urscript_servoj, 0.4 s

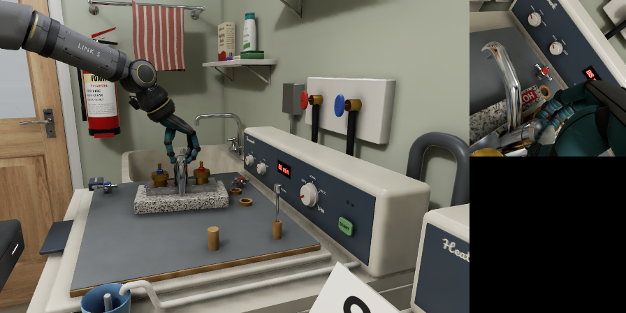R joints -8 18 13 95 -15 36 20, 536 163 129, -8 -1 -100, 98 16 -8, 23, tips 10 22 104, 22 57 105, 5 58 105. Torso joints 577. Base. Camera 414 -615 335, 31 92 -25, 95 -32 0
servoj([-0.1482, 0.3208, 0.2203, 1.6545, -0.2691, 0.6333, 0.3504])
rq_move(183)
set_thumb([0.010, 0.022, 0.104])
set_index([0.022, 0.057, 0.105])
set_middle([0.005, 0.058, 0.105])
set_torso([0.577])
set_base([0.000, 0.000, 0.0000])

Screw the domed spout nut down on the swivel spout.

servoj([-0.5452, 0.4981, -0.0663, 1.3864, -0.5689, 1.1526, 1.5019])
rq_move(233)
set_thumb([0.018, 0.054, 0.090])
set_index([0.018, 0.041, 0.100])
set_middle([0.005, 0.043, 0.099])
set_base([0.000, 0.000, -0.0001])
